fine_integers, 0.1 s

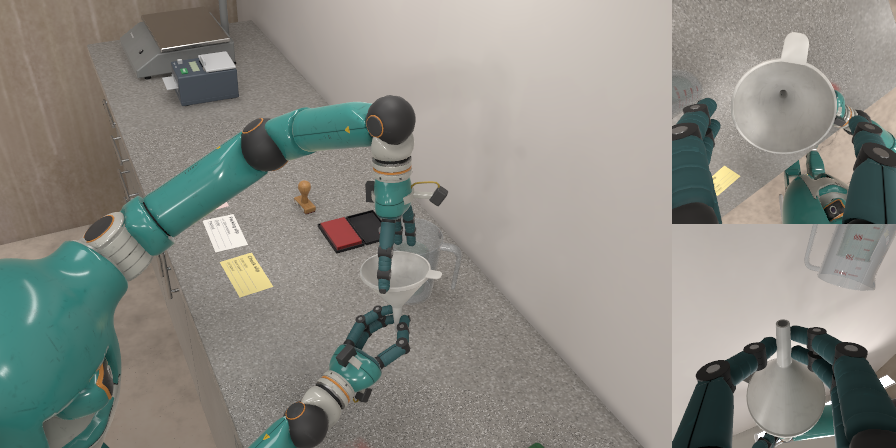R 581 292 1076, 33 92 23, -90 38 -20, 10, tips 0 -14 145, 12 12 146, -12 14 147. L 566 310 1191, 13 -14 -98, 6 -99 15, 126, tips 0 76 145, 12 -74 147, -12 -74 146. Camera 779 -524 1914, -28 74 -61, 93 36 1
58092,29223,107611,-9134,10439,8554,1002,0,-1440,14486,1152,1187,14645,-1152,1358,14685,56561,31038,119107,29917,1107,1912,12610,0,7569,14512,1152,-7418,14671,-1151,-7419,14629

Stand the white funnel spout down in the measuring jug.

58068,29221,107637,-9129,10431,8558,58,0,368,13682,1151,-249,14000,-1152,-316,13917,56729,30888,117807,29909,1125,1941,12610,0,7629,14513,1152,-7432,14634,-1152,-7438,14619
